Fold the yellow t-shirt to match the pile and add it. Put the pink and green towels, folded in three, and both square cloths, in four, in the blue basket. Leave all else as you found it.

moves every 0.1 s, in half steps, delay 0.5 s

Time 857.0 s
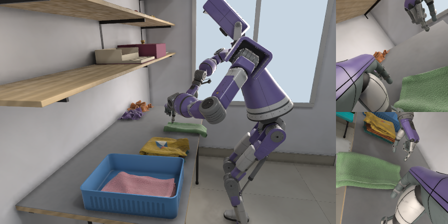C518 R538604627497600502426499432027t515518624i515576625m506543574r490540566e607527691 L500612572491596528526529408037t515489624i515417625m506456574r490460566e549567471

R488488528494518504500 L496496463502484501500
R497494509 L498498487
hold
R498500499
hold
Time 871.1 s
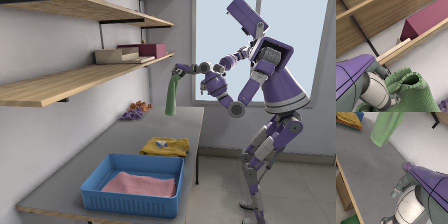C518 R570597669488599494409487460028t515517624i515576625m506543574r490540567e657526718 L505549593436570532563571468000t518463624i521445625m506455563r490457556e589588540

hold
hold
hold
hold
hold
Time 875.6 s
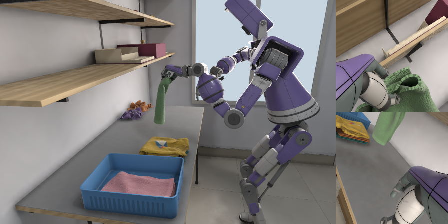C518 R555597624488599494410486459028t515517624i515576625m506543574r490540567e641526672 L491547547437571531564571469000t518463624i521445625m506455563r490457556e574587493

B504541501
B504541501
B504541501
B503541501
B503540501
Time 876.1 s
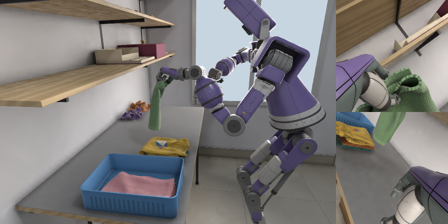C518 R549597603488599494410486459028t515517624i515576625m506543574r490540567e634526651 L485547526436571530564571469000t518463624i521445625m506455563r490457556e568587472

B504542502
B504541502
B504541501
B503539501
B503539501
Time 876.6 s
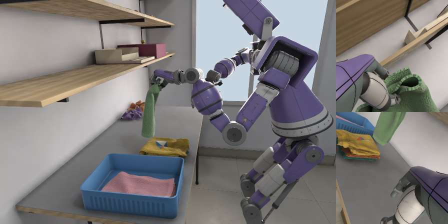C518 R542597581488599494410486459028t515517624i515576625m506543574r490540567e627526630 L478547504436571530564571470000t518463624i521445625m506455563r490457556e562587450

B503539501
B504538501
B504536502
B503535501
B503535501
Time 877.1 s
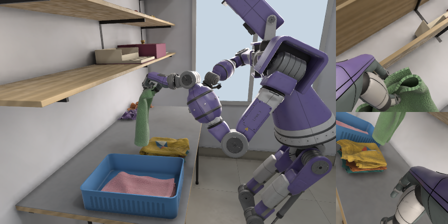C518 R535597560488599494410487458028t515517624i515576625m506543574r490540567e620526609 L472547482436571530564571470000t518463624i521445625m506455563r490457556e557587429

B503534501
B503532501
B503530501
B503529501
B502528501
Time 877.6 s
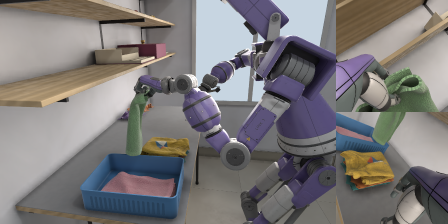C518 R529597541488599494410487458028t515517624i515576625m506543574r490540567e614526590 L467547463436571530564571470000t518463624i521445625m506455563r490457556e551587410

B502526501
B502524501
B502522501
B502520500
B502519500
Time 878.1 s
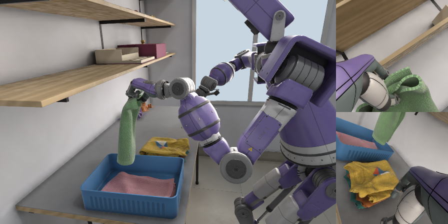C518 R525597524488599494411487457028t515517624i515576625m506543574r490540567e610526574 L462547446436571529564571470000t518463624i521445625m506455563r490457556e547587394

B502517501
B501514501
B501512500
B501510500
B501508500
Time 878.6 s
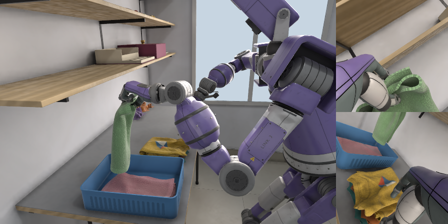C518 R521597512488599494411487457028t515517624i515576625m506543574r490540567e606526563 L459547434436571529564571471000t518463624i521445625m506455563r490457556e544587383

B500506500
B500504500
hold
hold
hold
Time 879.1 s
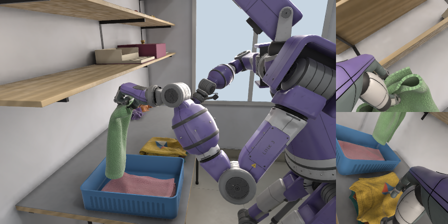C518 R519597505488599494411487457028t515517624i515576625m506543574r490540567e604526557 L457547427436571529564571471000t518463624i521445625m506455563r490457556e542587376

hold
hold
hold
hold
hold
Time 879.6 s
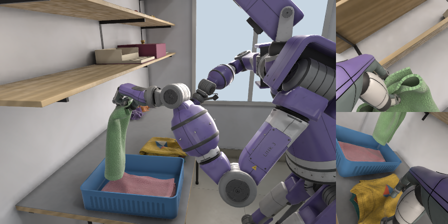C518 R519597504488599494411487457028t515517624i515576625m506543574r490540567e604526556 L457547426436571529565571471000t518463624i521445625m506455563r490457556e542587376

hold
hold
hold
hold
hold
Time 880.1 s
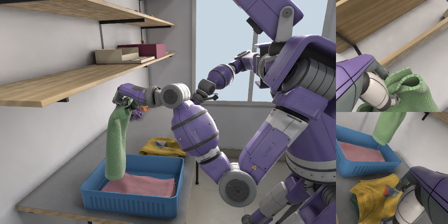C518 R519597504488599494411486457028t515517624i515576625m506543574r490540567e604526556 L457547426436571529565571471000t518463624i521445625m506455563r490457556e542587376

hold
hold
hold
hold
hold
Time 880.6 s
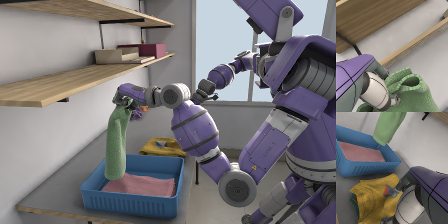C518 R519597504488599494411486457028t515517624i515576625m506543574r490540567e604526556 L457547426436571529565571471000t518463624i521445625m506455563r490457556e542587376

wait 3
L499500502
L492506510500498500500e495496496
L486512521500496500500e491494495
L482516527500494500500e494496506
L478518532500494500500e492496512
L475520534500496500500e489492507
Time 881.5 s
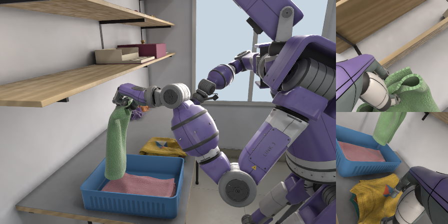C518 R519597504488599494411486457028t515517624i515576625m506543574r490540567e604526556 L457547426436571529565571471000t518463624i521445625m506455563r490457556e542587376

L474522531500496500500e487492500
L476522525500494500500e488492498
L479524518500494500500e494496504
L476524513
L478526509
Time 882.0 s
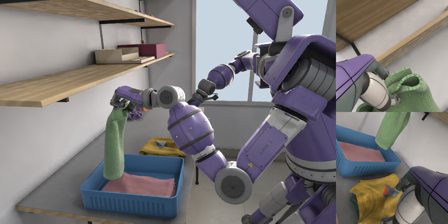C518 R519597504488599494411487457028t515517624i515576625m506543574r490540567e604526556 L452552433435571526566570473000t518463624i521445625m506455563r490457556e540586377

L479528505
L479530505
L480530503e498500493
L484528503e499500491
L487528500e502502494
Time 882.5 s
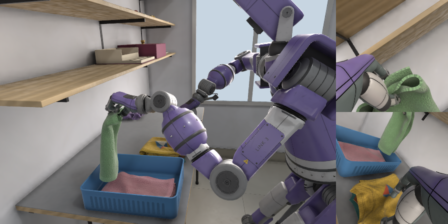C518 R519597504488599494411486457028t515517624i515576625m506543574r490540567e604525556 L445558438434571524567570476000t518463624i522445625m506455563r490457556e538584378

L493526502
L497522501
L499518502
L502518501
L504518499
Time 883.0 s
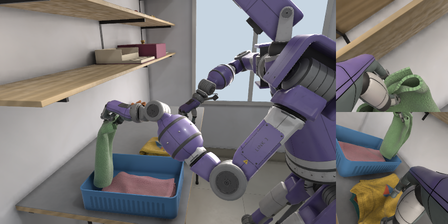C518 R519597504488599494411487457028t515517624i515576625m506543574r490540567e604526556 L440566438434571524567570476000t518463624i522445625m506455563r490457556e538585377

L508518496
L512520496499500497500
L517522495498500495500
L521522495498500495500
L526524492499500496500
